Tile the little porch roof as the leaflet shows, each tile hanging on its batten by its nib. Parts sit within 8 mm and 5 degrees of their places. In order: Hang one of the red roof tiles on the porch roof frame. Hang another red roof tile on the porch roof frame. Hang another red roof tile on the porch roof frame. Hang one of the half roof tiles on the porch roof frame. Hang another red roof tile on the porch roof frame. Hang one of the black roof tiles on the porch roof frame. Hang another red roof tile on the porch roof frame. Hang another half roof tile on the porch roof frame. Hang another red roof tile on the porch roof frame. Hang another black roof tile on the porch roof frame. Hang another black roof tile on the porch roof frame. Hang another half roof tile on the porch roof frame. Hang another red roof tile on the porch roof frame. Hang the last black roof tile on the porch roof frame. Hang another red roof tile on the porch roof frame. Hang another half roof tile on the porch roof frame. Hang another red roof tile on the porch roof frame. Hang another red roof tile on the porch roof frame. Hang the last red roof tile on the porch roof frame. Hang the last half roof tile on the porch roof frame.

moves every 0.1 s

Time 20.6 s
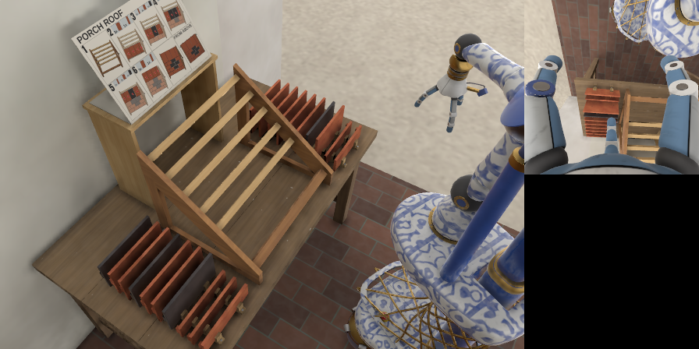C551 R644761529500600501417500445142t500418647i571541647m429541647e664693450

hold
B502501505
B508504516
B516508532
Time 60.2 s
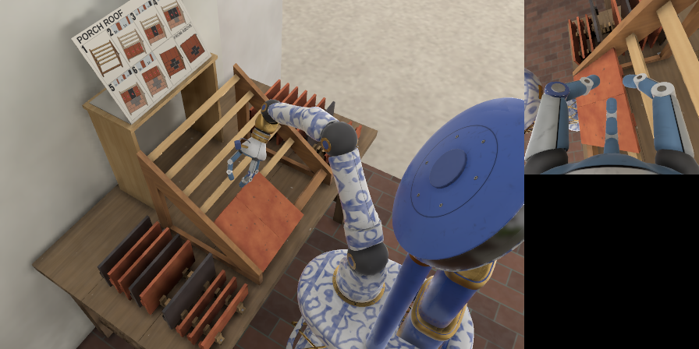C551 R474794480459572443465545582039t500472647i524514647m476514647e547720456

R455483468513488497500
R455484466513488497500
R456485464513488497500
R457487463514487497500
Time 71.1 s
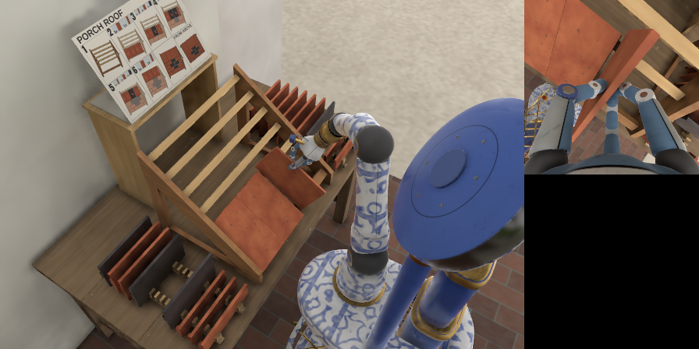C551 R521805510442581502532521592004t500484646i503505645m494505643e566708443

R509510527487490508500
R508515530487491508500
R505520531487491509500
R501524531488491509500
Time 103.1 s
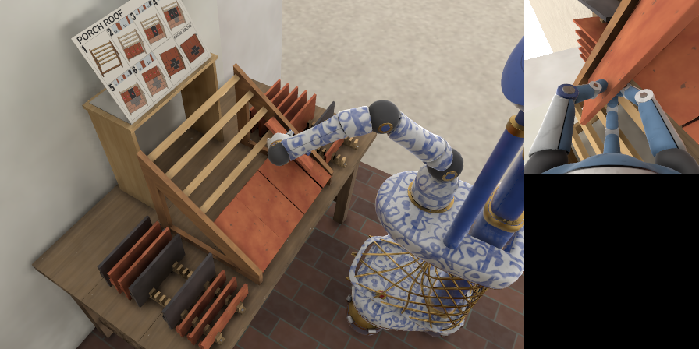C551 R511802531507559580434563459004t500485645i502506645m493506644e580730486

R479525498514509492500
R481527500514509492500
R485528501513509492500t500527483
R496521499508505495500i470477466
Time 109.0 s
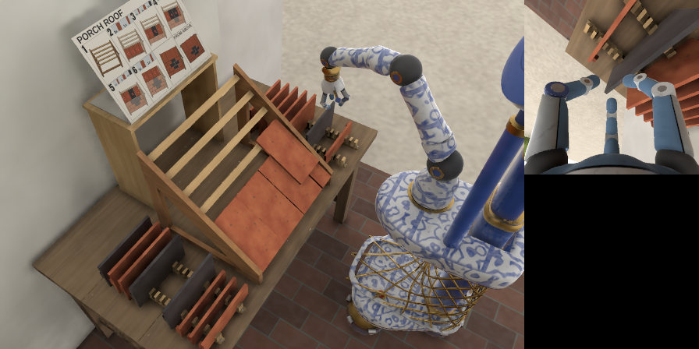C551 R567811597514598513408508539040t500472646i524514647m476514647e605720529

R541512531492512511500
R539510529492511510500
R532509523494508508500
R525507517496506507500
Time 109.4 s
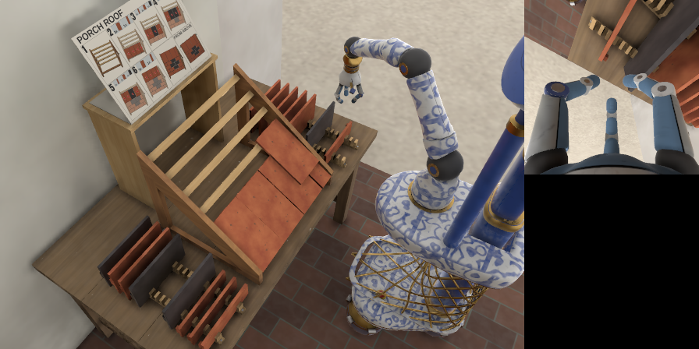C551 R582815608501600502414500551040t500472646i524514647m476514647e615722540

R514504509498504504500
hold
R500500500
hold
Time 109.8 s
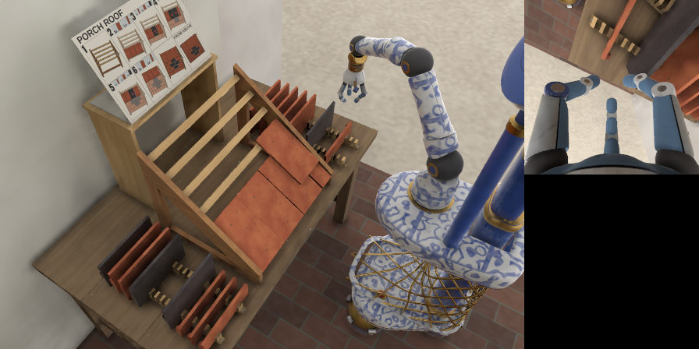C551 R584816610499600501415499553040t500472646i524514647m476514647e617722542

hold
B505505500
B514515500
B524527500
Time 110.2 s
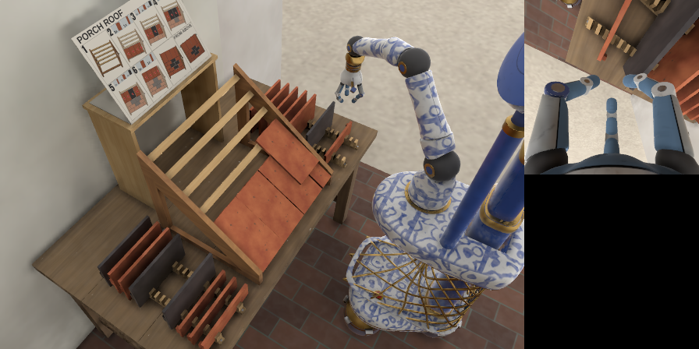C551 R581816609499600501415499553040t500472646i524514647m476514647e614722541

B530535500
B533537500
B530534500
B523526500
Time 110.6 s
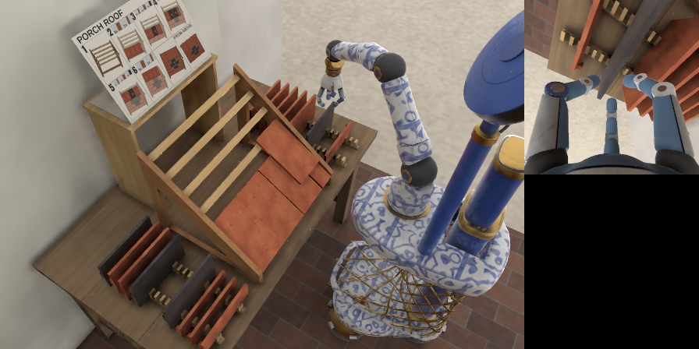C551 R560816602499600501415499553040t500472646i524514647m476514647e595722535

B513514500
hold
hold
hold
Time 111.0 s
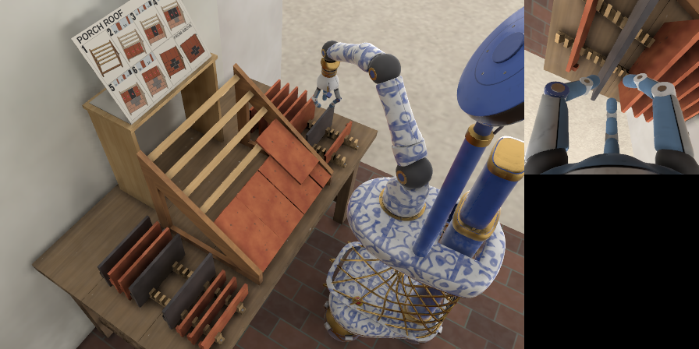C551 R557816602499600501415499553040t500472646i524514647m476514647e590722534

hold
hold
hold
R500509500
R500517500
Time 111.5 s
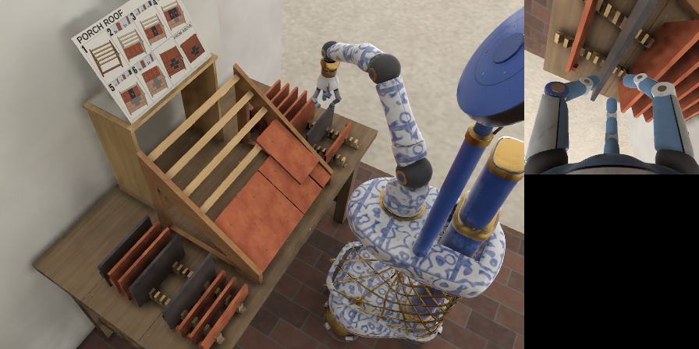C551 R557817602499600501415499553040t500472646i524514647m476514647e590723534

R500518500
R501513500
R501508500
R500503500
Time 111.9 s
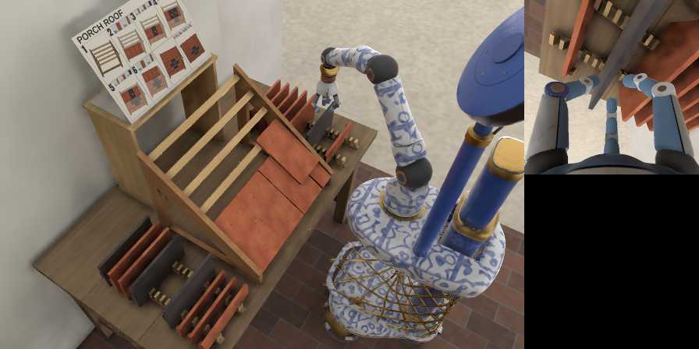C551 R557823602499600501415499553040t500472646i524514647m476514647e589725536

hold
hold
R500512501t500502500i498499500m503498500
R500523502t500504500i496498500m505497500
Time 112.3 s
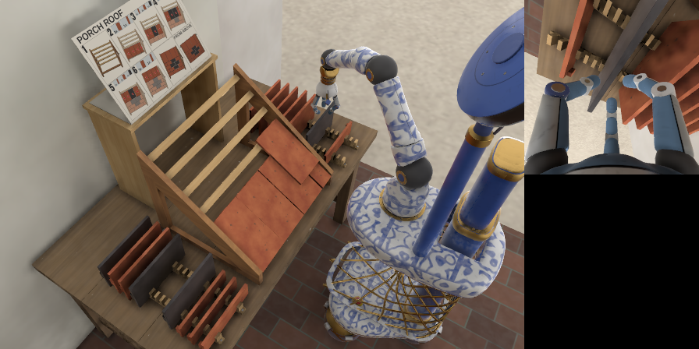C551 R557825602499600501415499553039t500472646i524514647m477514647e589725537

R500525502t500504500i496498500
R501519500t500504500i496498500m505497500
R501511499t500504500i496498500m505497500
Rt500504500i496498500m505497500
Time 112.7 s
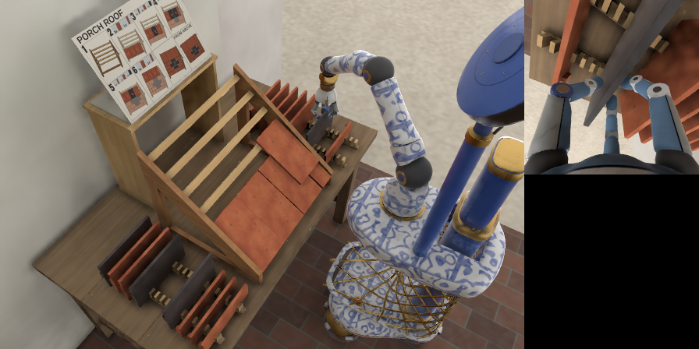C551 R557834602499600501415499553026t500478646i518511647m483510647e588729539

Rt500504500i496497500m505497500
Rt500504500i496497500m505497500
Rt500504500i496497500m505497500
R500500500t500504500i495498500m505497499
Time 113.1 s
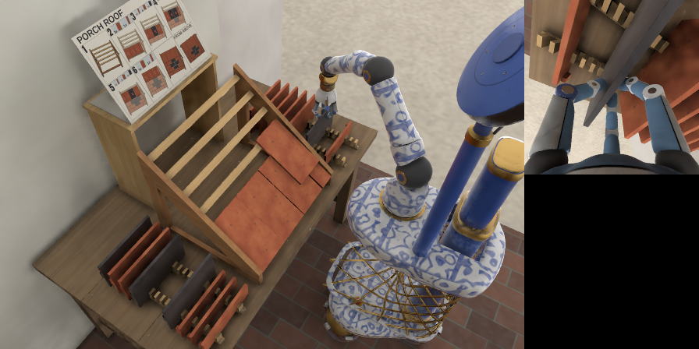C551 R557834602499600501415499553016t500483647i514508647m488507648e588729539

Rt500499500i495498500m501499499
Rt500499500i495497500
Ri495496499
Ri495496500
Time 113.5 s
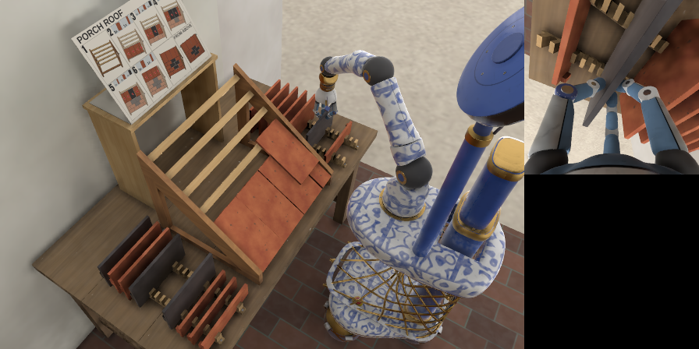C551 R557834602499600501415499553013t500481647i509506647m489507647e588729539

Ri495496499
Rt500501500i496497499
Rt500513494i485491489m514491491
Rt500524486i473483476m527484479
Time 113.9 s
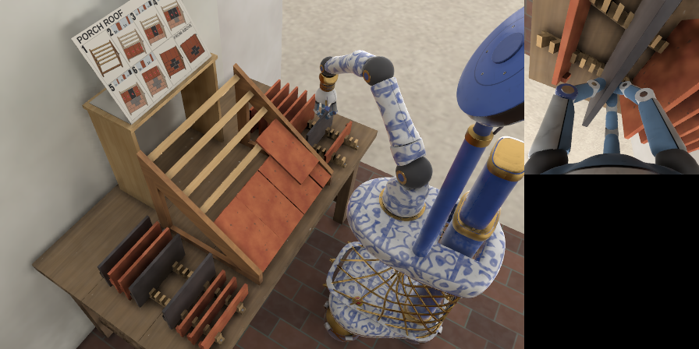C551 R557834602499600501415499553006t500482646i504505646m492505645e588729539

Rt500531479i467479465m533481469
Rt500530481i469480468m531482471
R500497500501500499500i469480467
R500490499506500495500
R499483498512500492500
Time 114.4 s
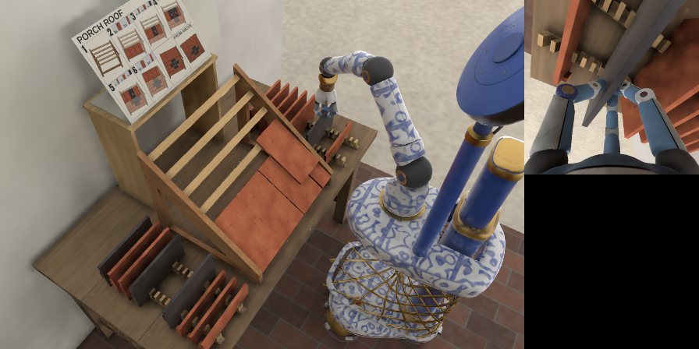C551 R558833602502600504415500553004t500484646i504505645m494505644e587728538

R498482497516500490500
R498484498516500489500
R498484498516500489500
R498479497516500490500
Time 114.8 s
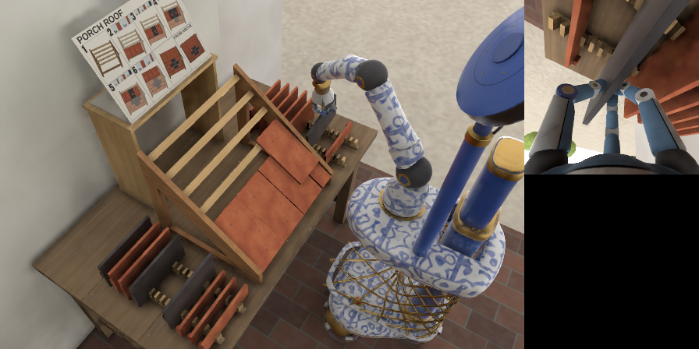C551 R557827602516595527415500553004t500484646i504505645m494505644e579722526

R499471497513500492500
R498462496510500493500
R497453492508497494500
R494448486507493495500
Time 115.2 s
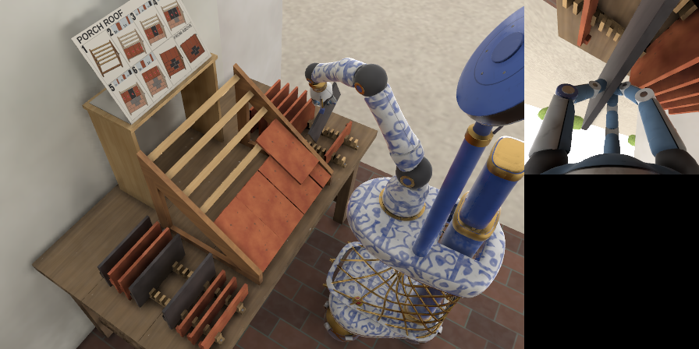C551 R557812601524588542414499551004t500484646i504505645m494505644e577717514

R490449477505489497500
R486454469503485498500
R484458465501482499500
R484460464500481500500
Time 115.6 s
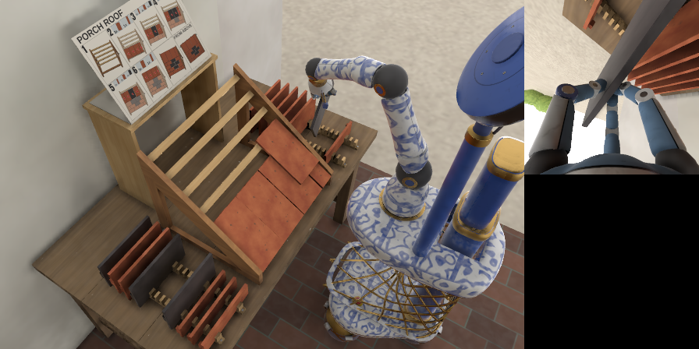C551 R551793589517584551405499532004t500484646i504505645m494505644e589707501

R483462463499481500500
R483464463499481499500
R483470463500481499500
R483476463500481500500
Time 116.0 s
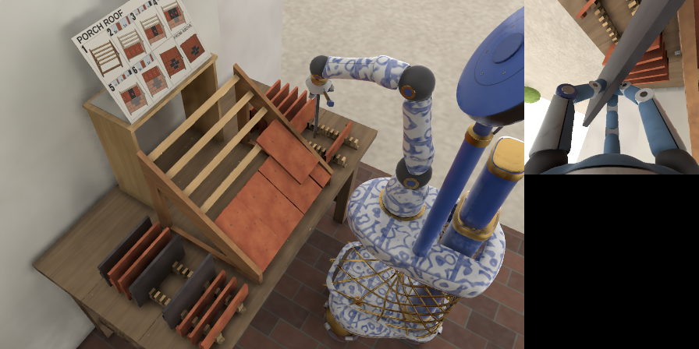C551 R544778574502584554400500505004t500484646i504505645m494505644e603701492

R483485463499481500500
R483492463499480499500
R483497464500480499500
R483499464500481500500
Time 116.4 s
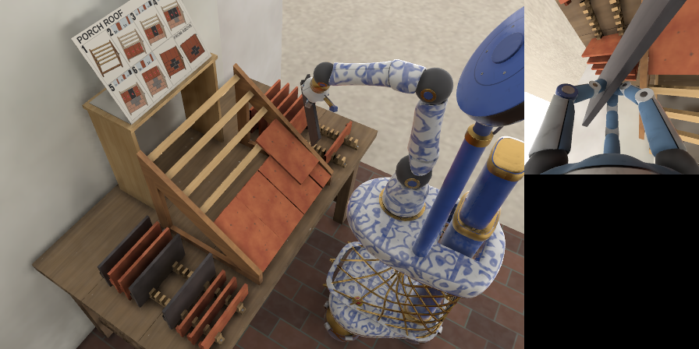C551 R537775558488584552403500477004t500484646i504505645m494505644e612700487

R483499464500481500500
R483499463499481500500
R484499464499481500500
R484500464500480500500
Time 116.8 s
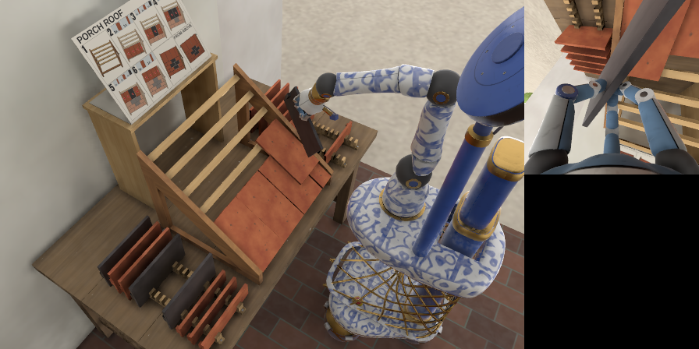C551 R530775545475584548411500454004t500484646i504505645m494505644e618700485

R483499464500480500500
R483499464500481500500
R484500465499481500500
R484502466499481500500
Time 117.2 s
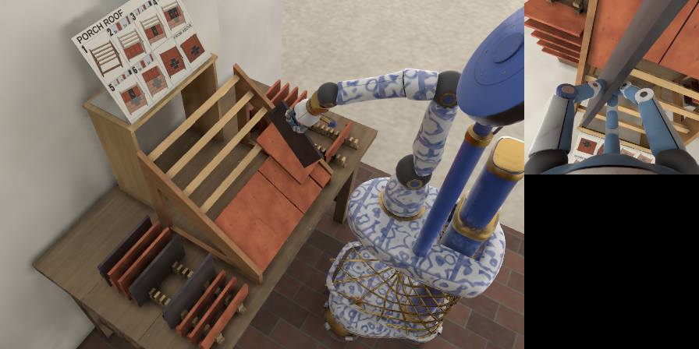C551 R522776527462584538430500428004t500484646i504505645m494505644e621700484

R485509471500483500500
R486516478500487500500
R489518488500492500500
R493515495500496500500
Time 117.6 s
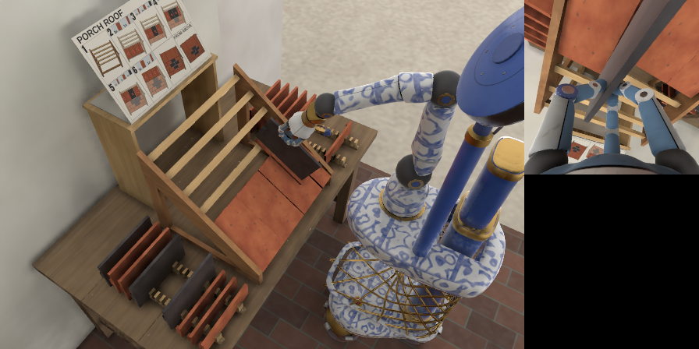C551 R516782518455584530446501416004t500484646i504505645m494505644e618700484

R498507498
hold
hold
R501498500
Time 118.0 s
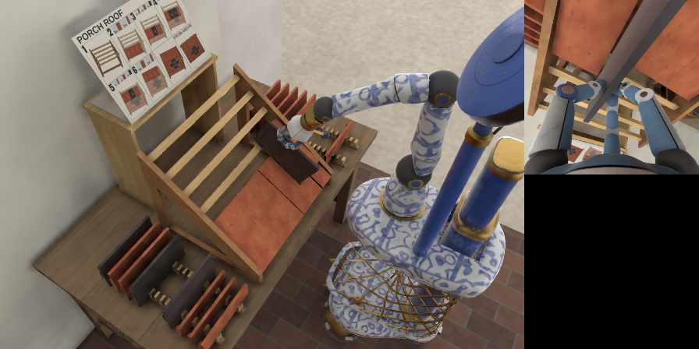C551 R515785517455584529447501415004t500484646i504505645m494505644e616700484

R500500501
R496505503501498501500
R492511506
R491511506501498501500
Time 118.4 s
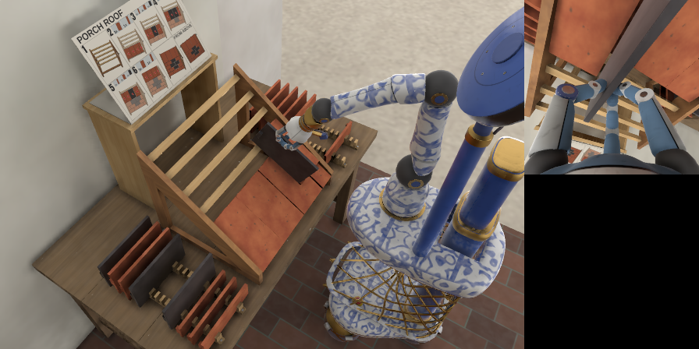C551 R513787518454584529448501414004t500484646i504505645m494505644e613700485

R493508503502500500500
R493504494506504497500
R490502486511508493500
R486502482513510492500
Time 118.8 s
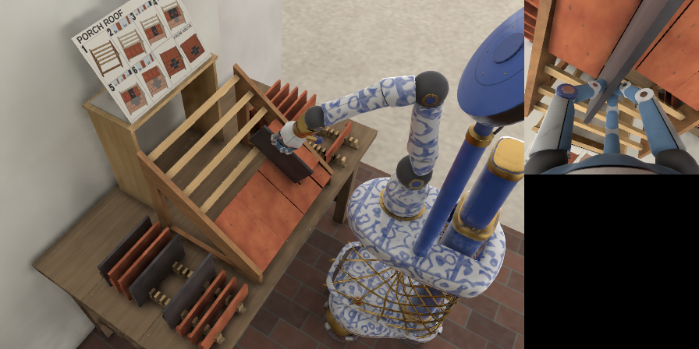C551 R510790517459583538444510418003t500484646i504505645m494505644e606700484

R485503483514510492500
R485504485514510492500
R484506485514510491500
R481508484514510491500
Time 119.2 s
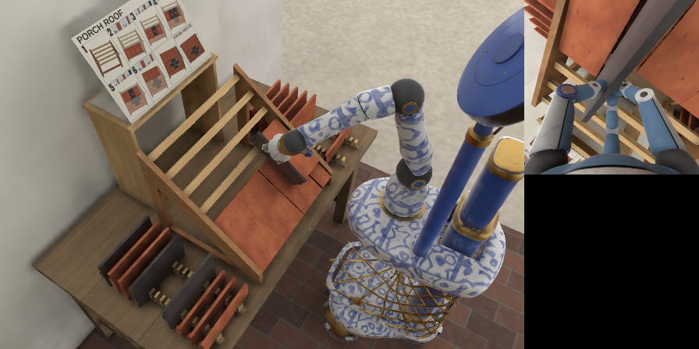C551 R504792510476578558436532431004t500484645i503505645m494505644e590705481

R479511484514510491500
R479515486514510492500
R478517488515510492500t500528482
R478520490514510491500
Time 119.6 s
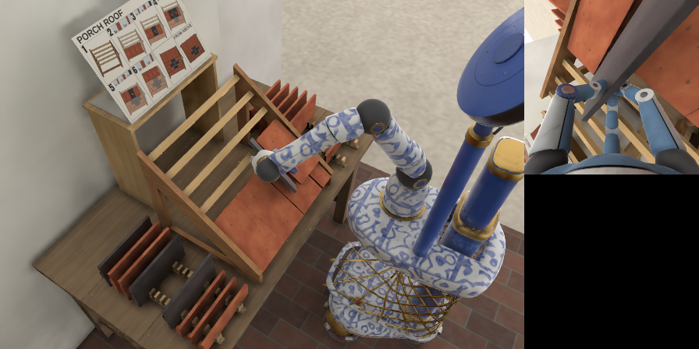C551 R496797504495566575432552449004t500485645i503505645m494505644e568717472

R478523491514510491500
R478525494514509491500
R479526497514509492500
R481528500514509492500
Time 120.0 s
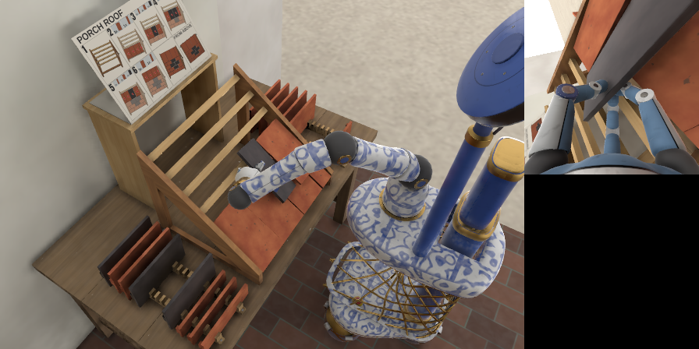C551 R487807501514549586434569471004t500486644i503506646m494506644e549740464

R485528501513509492500
R495521500508505495500t500526484
R504511498i469477466m530479470
R507503497
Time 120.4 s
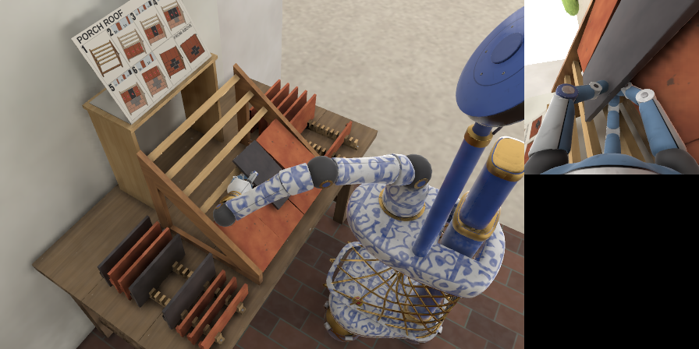C551 R484815501526537589438577486005t500486644i504507646m494507645e540758461

R504502497
R502502499
hold
R500500500
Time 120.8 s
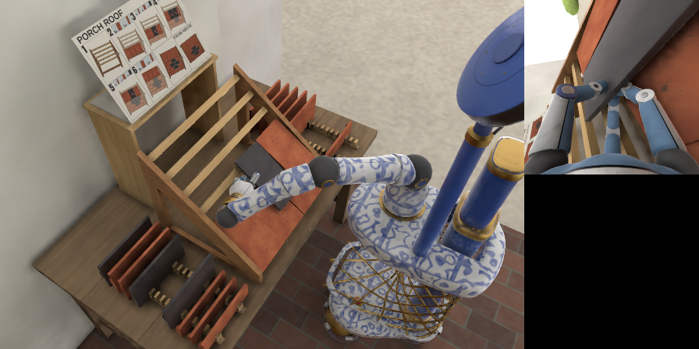C551 R486816500525537589437577486005t500487644i504507646m494507645e541758461

hold
Ri469478467m529479471
R500499500499501502500t500516491i479484479m520485482
R499498500499502502500t500498499i502497495m498497496
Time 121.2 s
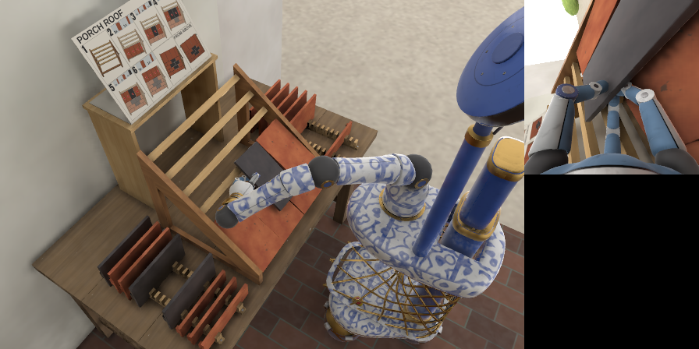C551 R485816500525537589437577486005t500487644i504507646m494508645e541758461

R499498500499502502500t500485502i520508500m482507501
Rt500482503i523509501m480508502
R500499500t500484503i524509502m480508503
R500500499t500494502i520509502m490504502
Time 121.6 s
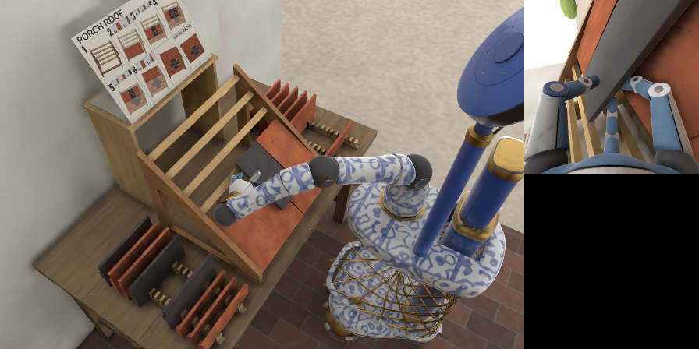C551 R485815500527539588435575487037t500469646i521511645m479513645e541758461

R500501495t500500501i516508501m492504501
R501503491t500502500i511508501m493504501
R504506484m494504501
R506509479i504506501
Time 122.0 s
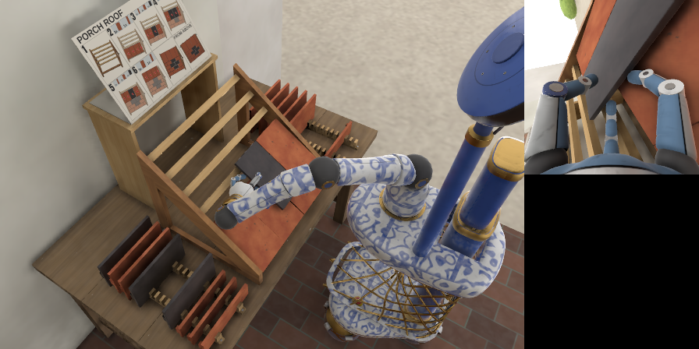C551 R486816496527539588435575487052t500469647i534516646m471517647e541758459

R508510478i501505502m500500501
R507508480i499504502m503499500
R501502491i497503502
R496497503i496502501
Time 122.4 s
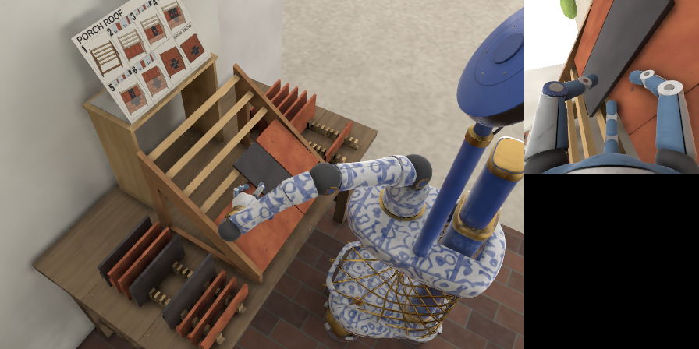C551 R488819489526538588435575487052t500469647i533518648m472516647e542760456

R497495512i495501500m502499500
R500496515i495501500
R502498512i496500499
R503500507i496500499
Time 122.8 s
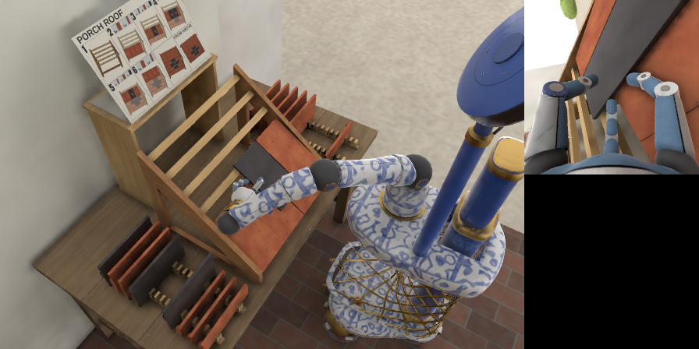C551 R488817494527539588435575487047t500469647i528517647m473515647e542758458

hold
hold
Ri499500500
Rm500499499
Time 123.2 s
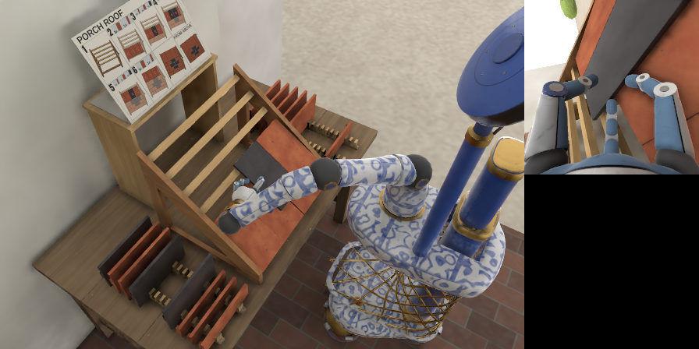C551 R488817494526538588435575487045t500469647i526517647m473516647e542757458

R500498499t500503500i498498500m502498500
R502489494t500506499i494495498m508495498
R505478489t500513495i485489493m517490493
R508464493498502502500t500499500i501499500m500501500
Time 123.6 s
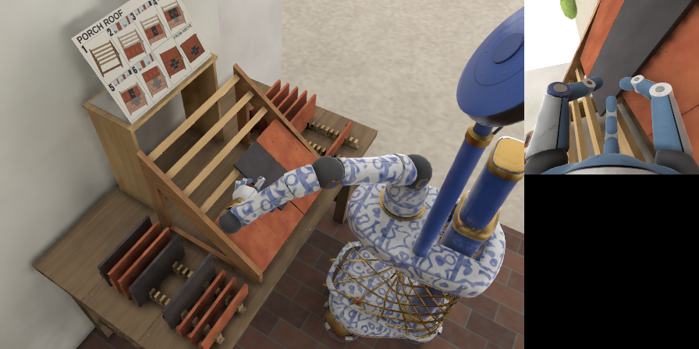C551 R489813492526539588435575487029t500476645i519511644m481510645e543754457

R509456505497505504500t500496501
R508459525495508507500
R506468542493510509500t500498501m496502501
R506475551492512510500
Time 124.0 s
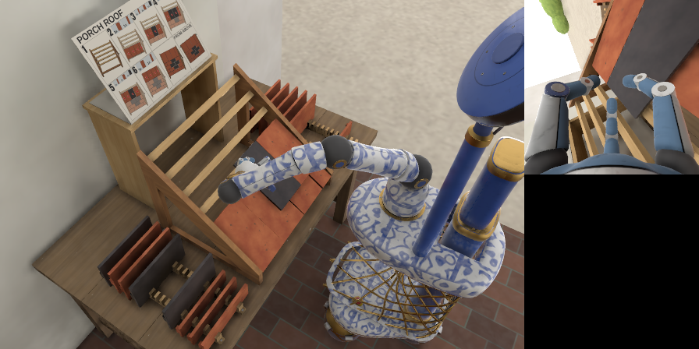C551 R493796503532549581426566489039t500472646i524514646m476514646e548740465

R507480553491512511500
R508482554491512511500
R510482554491512511500
R511483553492512512500
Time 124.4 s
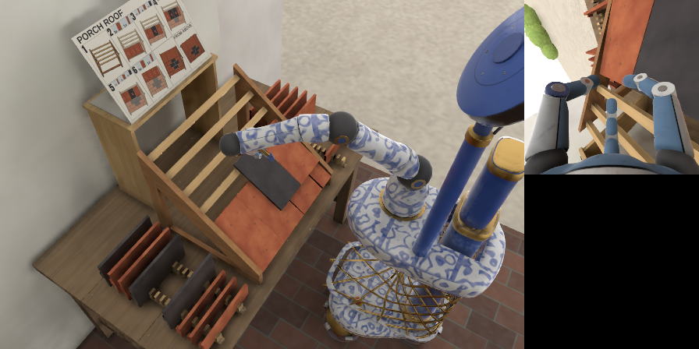C551 R496789526536565567415552495040t500472647i524514646m476514646e552731479

R513484553492512512500
R514486554491513512500
R516488554491513511500
R518489553491512511500
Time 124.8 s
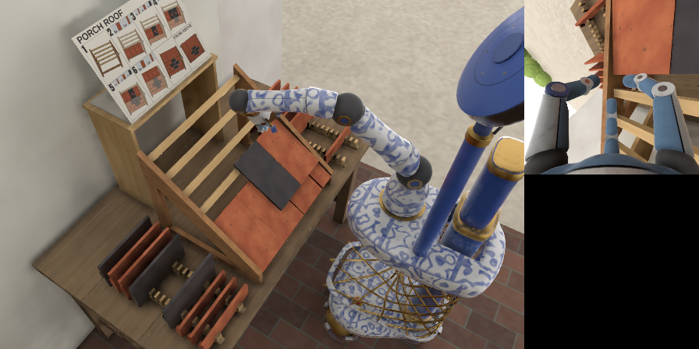C551 R503783548535579551407537506040t500472647i524514646m476514646e557726493

R520489552491512512500
R521491552491512512500
R522494552491512512500
R523500551492512512500
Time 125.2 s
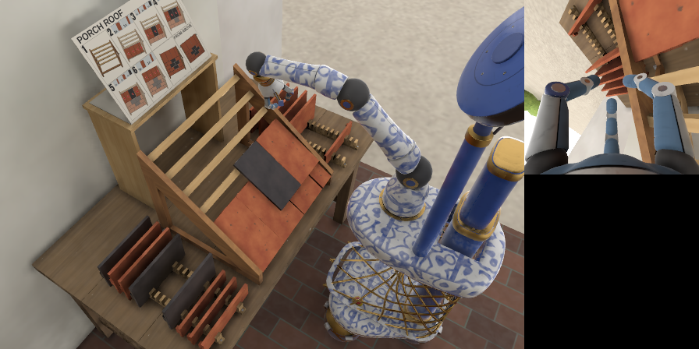C551 R511781570528590534404523519040t500472647i524514646m476514646e563724507

R525507550492512511500
R525517547492512511500
R525524544492511511500
R525530540493510510500
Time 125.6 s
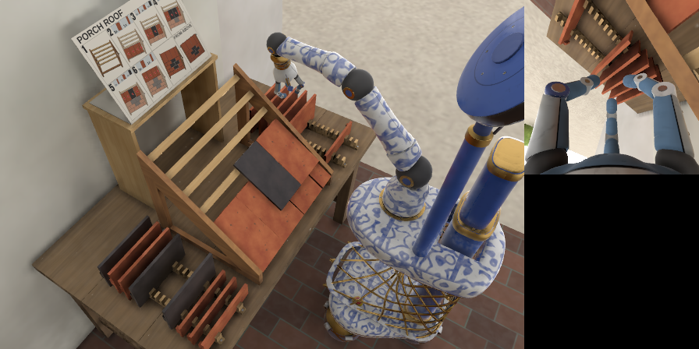C551 R521789589518597518406511534040t500472647i524514646m476514646e569727521

R524533538493509509500
R523536536494509509500
R524538535494509509500
R524540533494509508500
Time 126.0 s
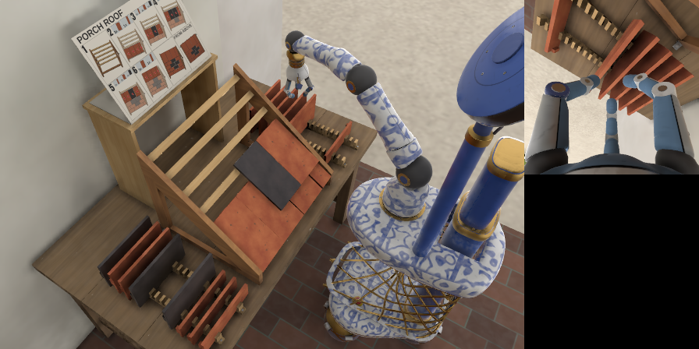C551 R531804604507599507411503545040t500472647i524514646m476514646e574733534

R523540530495508507500
R518538524496506506500
R513534516497504505500
R507527509
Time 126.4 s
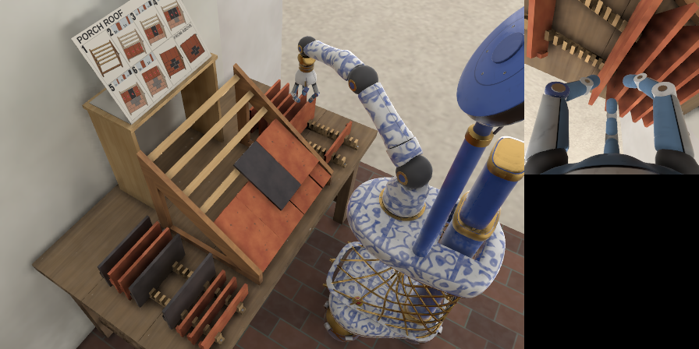C551 R537820613500600500415500552040t500472647i524514646m476514646e578741544

R504519505500501501500
R501509502500501501500
hold
hold
hold
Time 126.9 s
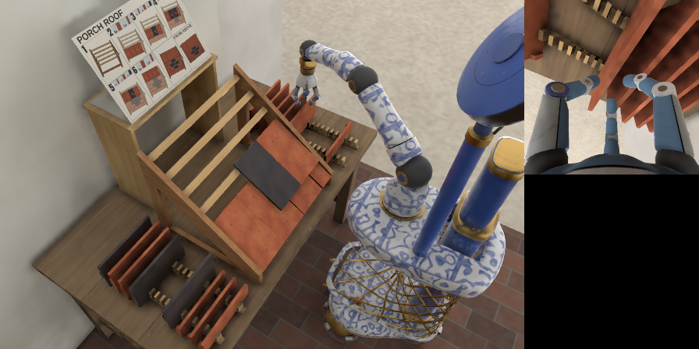C551 R538823614499600500415499553040t500472647i524514646m476514646e579743546

R501512501t500505500i496498500m504498500
R501523502
R501524502t500505500m504498500
R500518501t500505500i496498500m504498500
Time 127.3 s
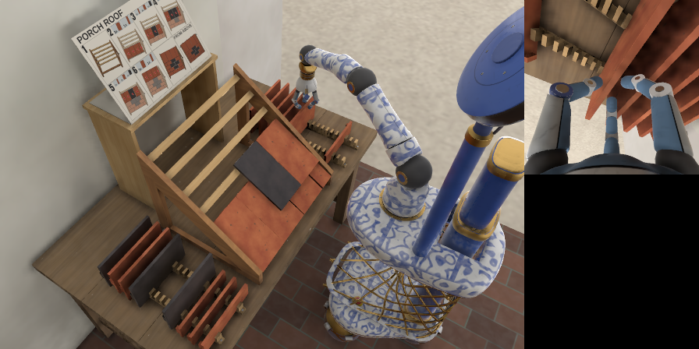C551 R538831614499600500415499553032t500477647i521512646m479512646e578746547

R500511500t500505500m504498500
Rt500505500i496498500m504498500
Rt500505500i496498500m504497500
Rt500505500i496498500m504497500
